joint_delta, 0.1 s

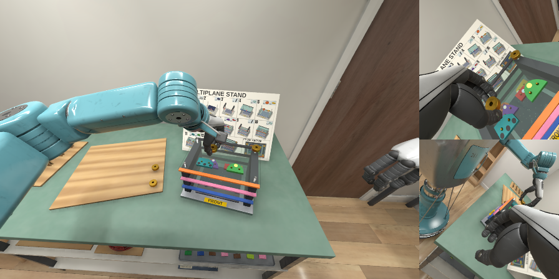R joints 89 83 -62 103 128 -93 -65, 383 -369 232, 0 0 -100, -3 100 0, 26, tips 16 26 125, 24 67 126, 6 68 126. L joints 99 26 -77 114 61 -84 63, 493 20 212, 2 0 -100, -92 40 -2, 23, tips 15 -28 124, 24 -65 125, 7 -65 125. Torso joints 263. Base. Head 4 39. Camera 171 6 508, 77 6 -63, 7 -100 0

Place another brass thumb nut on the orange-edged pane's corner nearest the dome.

R499501500500500501499499t500500500i500500500m500500500 L509400481485472438615485t501488497i499507498m500506498 B500500500 E500500
